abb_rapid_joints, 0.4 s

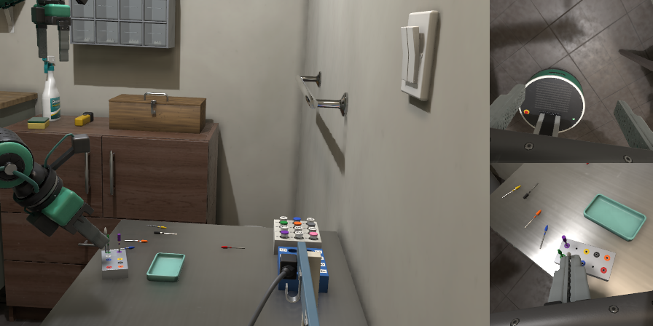R joints 99 123 -114 114 85 -35 -10, 372 -662 50, 68 -1 -73, -1 -100 1, 1. L joints 102 6 -78 78 -81 106 -105, 574 -71 306, 0 0 -100, 0 -100 0, 110. Torso joints 587. Camera -43 -1442 392, 67 71 -23, 73 -68 4
T_ROB_R: MoveAbsJ [99.4,123.0,-113.6,114.0,85.2,-35.1,-10.3], vmax, fine, tool0;
T_ROB_R: g_MoveTo 1.1;
T_ROB_L: MoveAbsJ [102.0,5.6,-77.6,78.2,-80.7,105.5,-104.9], vmax, fine, tool0;
T_ROB_L: g_MoveTo 110.0;
Set_torso [586.7];

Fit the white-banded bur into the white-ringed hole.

T_ROB_R: MoveAbsJ [99.6,122.1,-114.4,113.3,85.5,-34.4,-10.1], vmax, fine, tool0;
T_ROB_R: g_MoveTo 0.2;
